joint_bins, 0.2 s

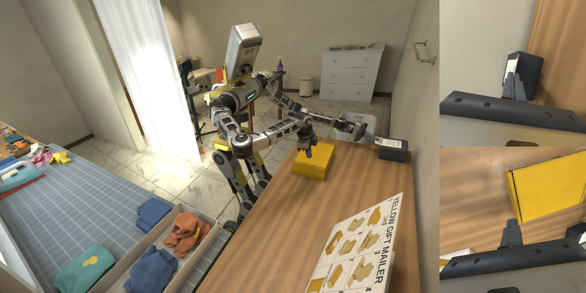R joints 76 39 -78 103 79 -81 62, 467 -109 163, 14 21 -97, -1 98 21, 0. L joints 39 22 -20 43 118 -23 2, 713 286 82, 93 -33 -19, -20 0 -98, 0. Torso joints 420. Base. Camera 677 -975 773, -56 64 -52, 80 58 -15

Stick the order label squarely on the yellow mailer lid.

128 128 128 128 128 128 128 1 126 135 119 140 124 134 144 0 128 128 128 128
